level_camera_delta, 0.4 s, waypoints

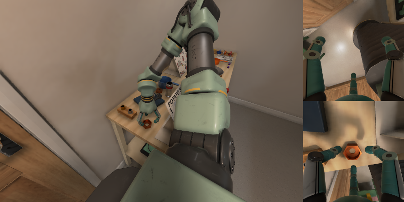R -19 503 420, 0 100 0, 24 0 -97, 66, tips 0 -41 147, 35 21 146, -35 21 146. L -292 331 -68, 0 100 0, 52 0 85, 142, tips 0 82 147, 71 -41 147, -71 -41 147. Base. Head -59 41. Camera 552, 0 66 75, 100 0 0

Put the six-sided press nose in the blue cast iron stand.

R494529498500500500499t500500500i500501500m500501500 L500500500500500500500 B500500500
